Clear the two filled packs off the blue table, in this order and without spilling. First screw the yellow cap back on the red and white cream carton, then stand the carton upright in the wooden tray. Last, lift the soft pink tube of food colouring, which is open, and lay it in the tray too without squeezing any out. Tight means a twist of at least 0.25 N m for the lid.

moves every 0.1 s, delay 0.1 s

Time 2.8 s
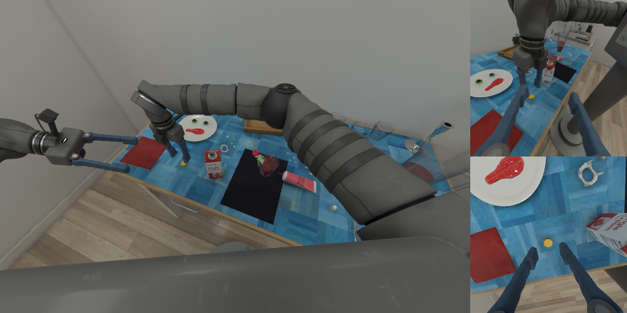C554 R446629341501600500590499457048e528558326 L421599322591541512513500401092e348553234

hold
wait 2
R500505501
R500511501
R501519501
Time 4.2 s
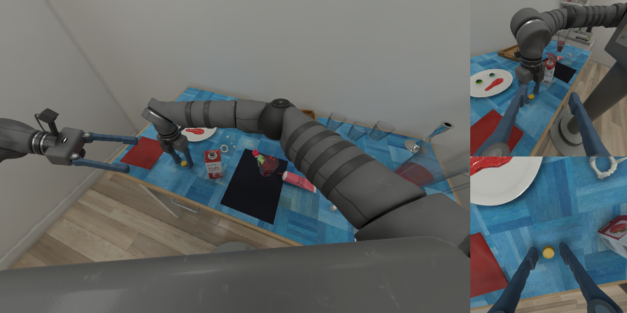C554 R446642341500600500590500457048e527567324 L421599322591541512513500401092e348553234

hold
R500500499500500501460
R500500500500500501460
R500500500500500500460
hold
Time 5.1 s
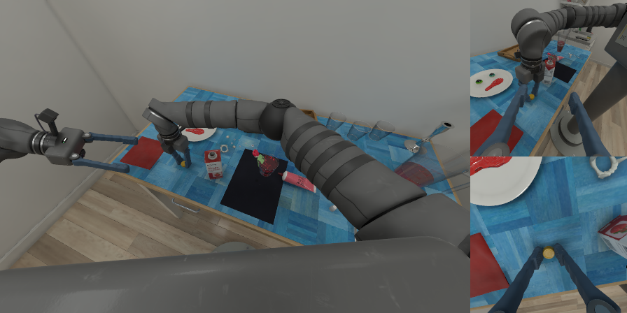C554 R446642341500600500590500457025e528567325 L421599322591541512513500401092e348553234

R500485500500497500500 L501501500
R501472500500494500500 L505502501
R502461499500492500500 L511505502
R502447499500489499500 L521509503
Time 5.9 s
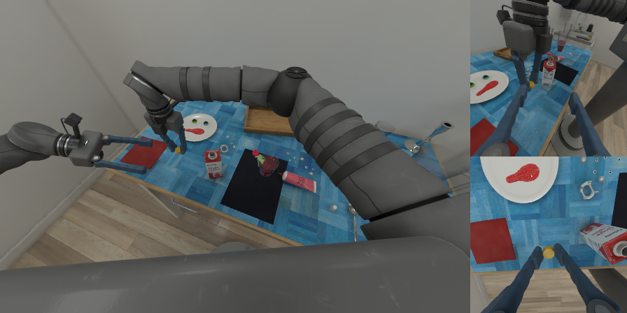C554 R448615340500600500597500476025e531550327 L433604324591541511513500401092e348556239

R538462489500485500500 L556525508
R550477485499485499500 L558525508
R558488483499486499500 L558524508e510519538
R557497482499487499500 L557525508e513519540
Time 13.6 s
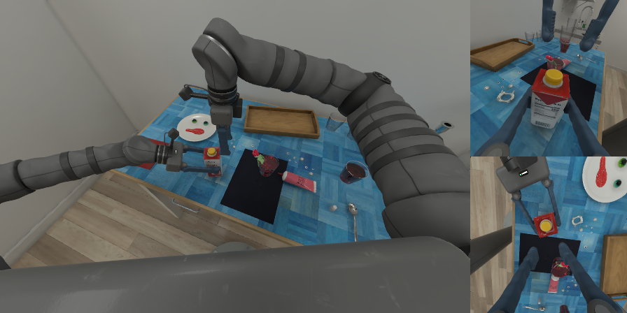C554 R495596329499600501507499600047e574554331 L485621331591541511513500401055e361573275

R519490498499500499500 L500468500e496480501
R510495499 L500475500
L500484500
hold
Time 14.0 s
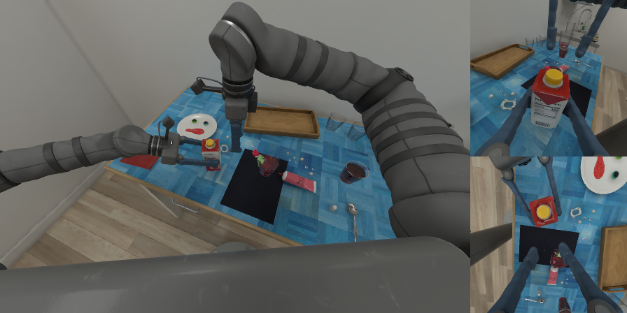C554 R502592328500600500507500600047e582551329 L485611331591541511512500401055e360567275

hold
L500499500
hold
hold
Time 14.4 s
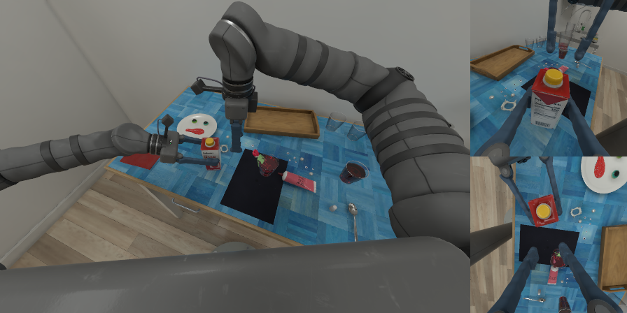C554 R502592328500600500507500600047e582551329 L485610331591540511512500401055e360566275

R503502500500496500516 L504500506
R507503499500490500500 L508500513500499500500
R514506498500481500500 L516499524500498500500
R520507498500473500500 L522499534500497501500
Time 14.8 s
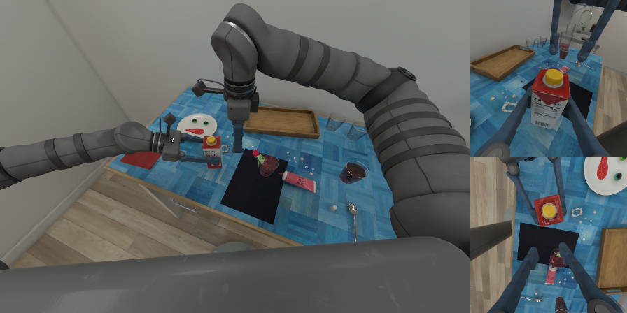C554 R503593328500600500500500600047e583551329 L486610333591540512513500401055e361566277

R527510496500464500500 L530499545500497501500
R533511496500457500500 L535500554500496500500
R536513495500452500500 L539499559501496500500
R538513495500450500500 L540500562501495500500
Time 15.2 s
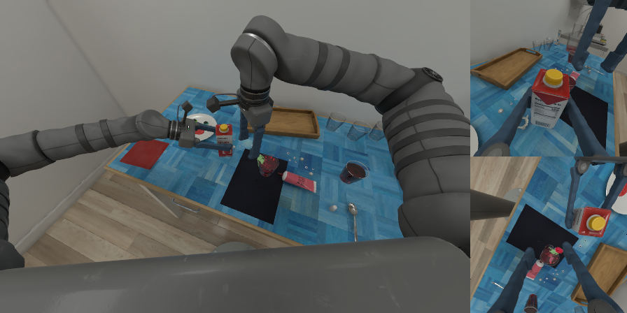C554 R513596326500600500458500591063e592550326 L497610349590541514516499401055e370567289

R538514495500449500500 L541499563501495500500
R538514495500449500500 L541499564500494500500
R538514495500448500500 L541499564500494500500
R538514495500448499500 L541499564501494500500
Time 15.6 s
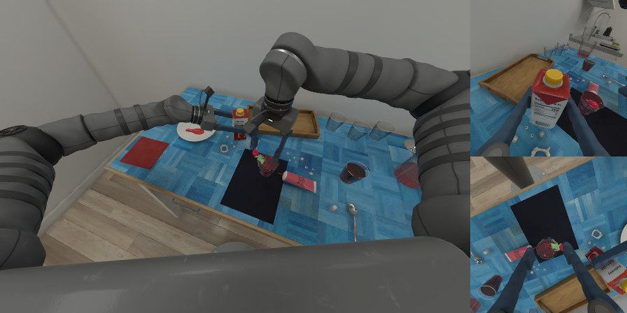C554 R526601325500600500413500550063e607548319 L511610370590541519521499402055e386570305

R538514495500448499500 L540501563501495500500e562503531
R538514495500448500500 L539504561501495500500
R537515495500449500500 L535511555501495500500
R536517496500449500500 L531517548501495501500
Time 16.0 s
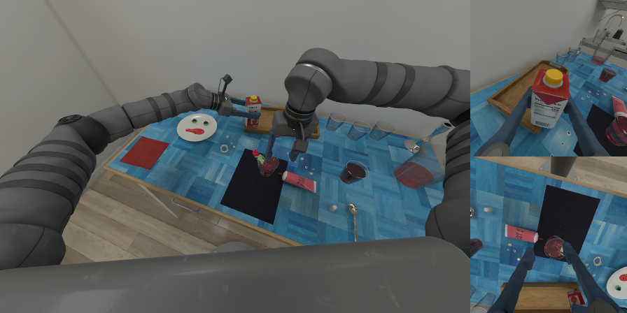C554 R539606323500600500401500490063e619546310 L525611392589540523525500403055e408572316

R533519495500448500500 L523523536
R532522496500449500500 L516526526500497500500
R530527496500451500500 L508525515
R527530497500455499500 L503522508500498500500
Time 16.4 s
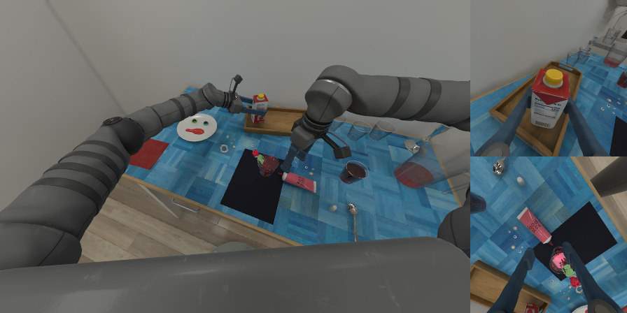C554 R550613321499600500425500434063e630546299 L533619404588541526528500404055e427576320

R524530497500462499500 L501515503
R520527497500470500500 L500509501
R516522497500480500500 L500504500
R512516498500488500500
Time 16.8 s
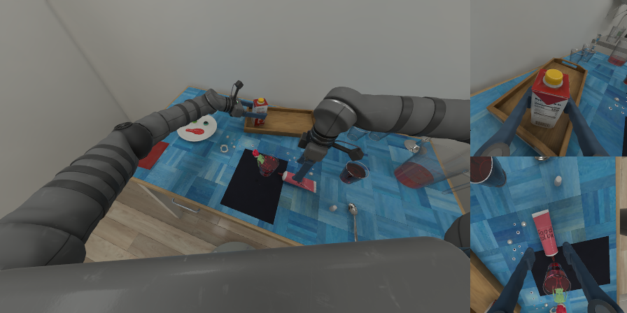C554 R559623320500600500460500408063e636549292 L534624405587541527530500405055e432580319

R507509499501494500500
L499500500
hold
R500500500
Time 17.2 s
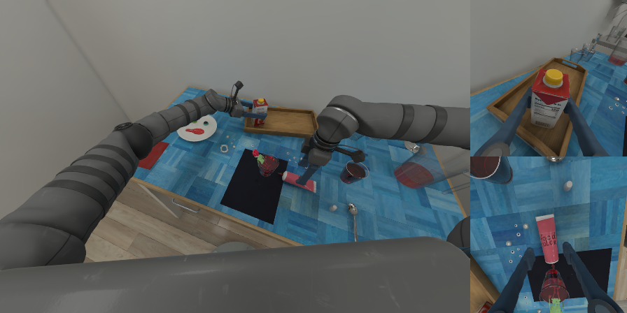C554 R561626320500600500467500405063e638550289 L534624405587541527530500405055e432581319

L500500500
L500500500500500500533
hold
hold
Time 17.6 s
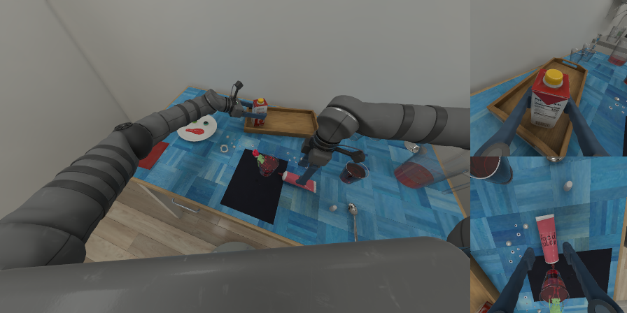C554 R561626320500600500467500406063e638550289 L534624405587541527530500405055e432581319

hold
hold
hold
R500501500
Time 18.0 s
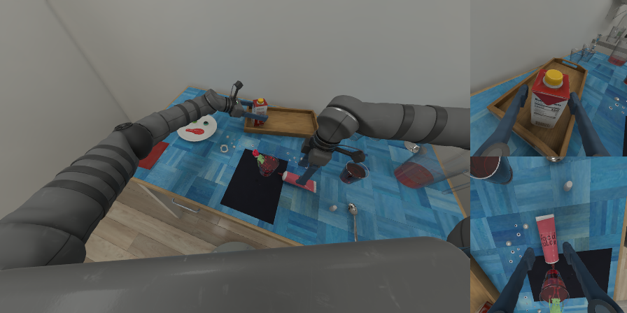C554 R561626320500600500467500406063e638550289 L534624405587541527530500405089e432581319

R500504500 L496498499
R500508500 L491495497
R500515500 L483490494
R500520500 L476486490
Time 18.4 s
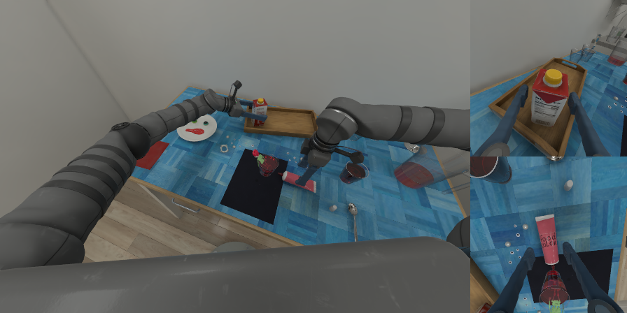C554 R561628320500600500467500406063e638551289 L532623405587541527530500405089e430580319

R500525499 L468481483
R500527499 L461479476
R500526499 L457479466
R500521500 L456480459
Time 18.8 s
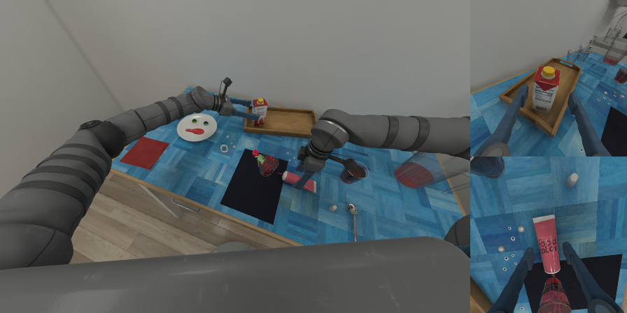C554 R561638320500600500467500406063e637555290 L519616397587541528531500405089e409575315

R500515500 L457481452
R500509500 L459483449
L463485452
L469488458
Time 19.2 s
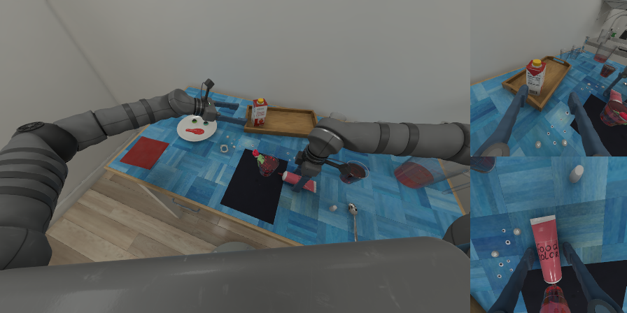C554 R561642320500600500467500406063e637557290 L506611382587541528531500405089e392570308

L477491469
L485494478
L492497488
hold
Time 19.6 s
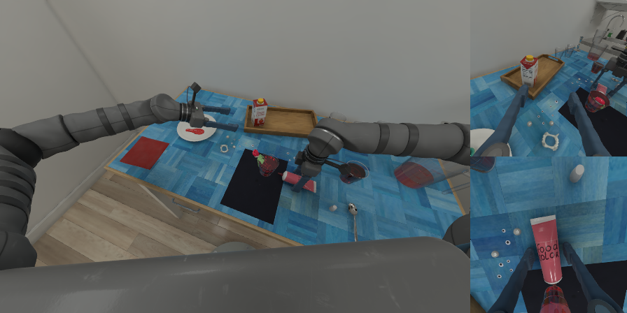C554 R561642320500600500467500406063e637557290 L498607372587541528530500405089e379566299

hold
hold
R500501500500500500460
R500501500500500500460
R500501500500500500460
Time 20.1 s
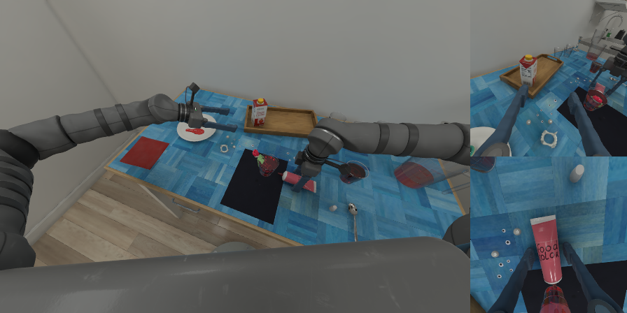C554 R561642320500600500467500406063e637557290 L497607371587541527530500405089e379566299

R500500501500500500460
R500500500500500500482
hold
hold
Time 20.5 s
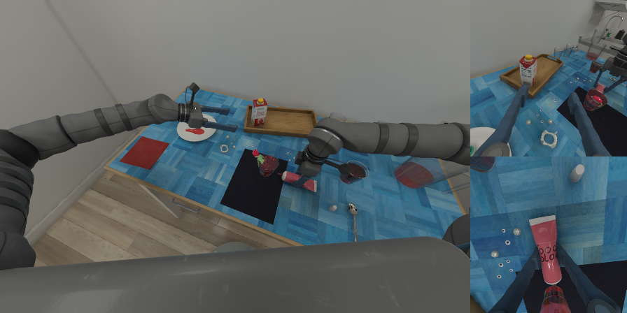C554 R561642320500600500467500406023e637557290 L497607371587541527530500405089e379566299

hold
hold
R500497500
R500493500
R500486500
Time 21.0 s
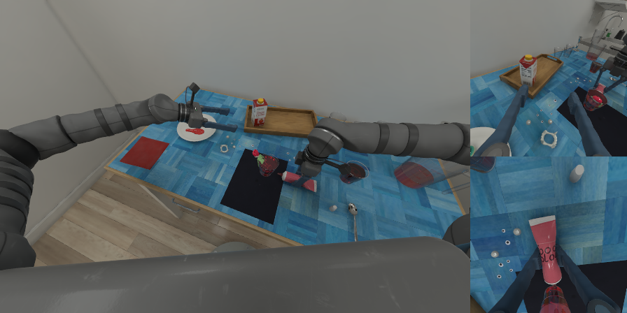C554 R561641320500600500467500406019e637557290 L497607371587541527530500405089e379566299

R500480500
R500473500
R500470500
R500470500
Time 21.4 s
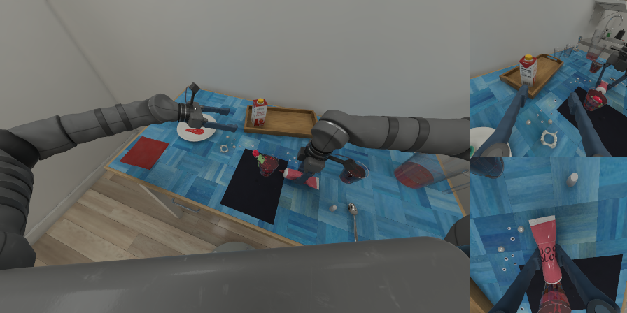C554 R561634320500600500467500406019e638555289 L497607371587541527530500405089e379566299

R500474500
R500480500
R500486500
R500492500
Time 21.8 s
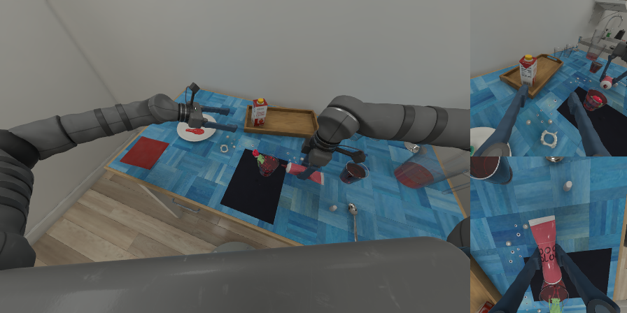C554 R561626320500600500467500406019e638551288 L497607371587541527530500405089e379566299

hold
hold
hold
R500495503
R501490507
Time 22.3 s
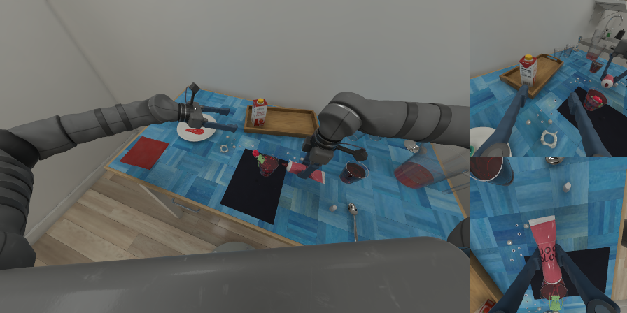C554 R561624320500600500467500406019e638550288 L497607371587541527530500405089e379566299

R502485515500499500500
R504482522500498500500
R506481533500497500500
R508481543500497500500
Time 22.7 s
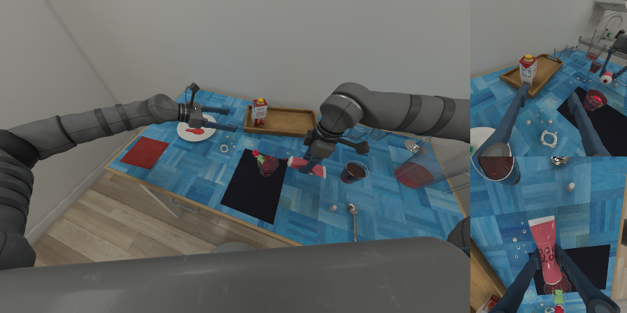C554 R562620324500600500468500405019e638548289 L497607371587541527530500405089e379566299

R509486551500496499500e488488516
R510491557500496499500e485489520
R510496560500496499500
R511498562501496500500
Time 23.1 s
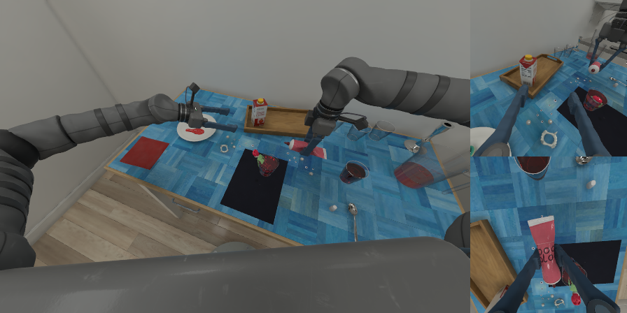C554 R565615340500600500472500404019e634545294 L497607371587541527530500405089e379566299

R511499562501496500500
R511500562501496500500
R511501563501496500500
R511502562501496500500
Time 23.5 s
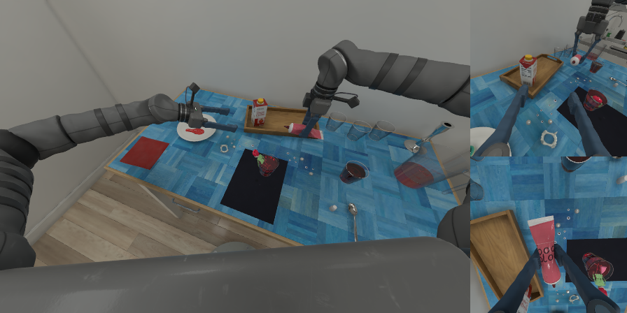C554 R568614362500600499477499403019e627543303 L497607371587541527530500405089e379566299

R511505560501496499500
R511510557502496499500
R509518553502496499500
R508526547
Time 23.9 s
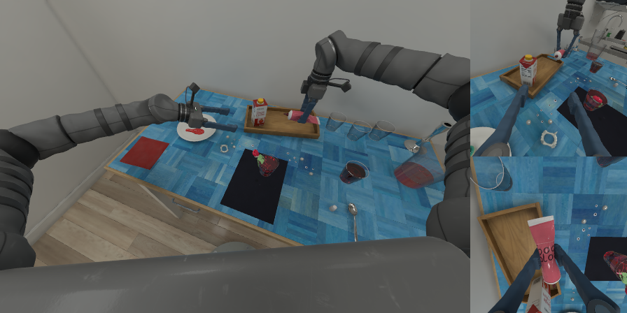C554 R573616385500600499482499402019e613544315 L497607371587541527530500405089e379566299

R507535538501497499500
R506540529
R504540519501498500500
R502537512
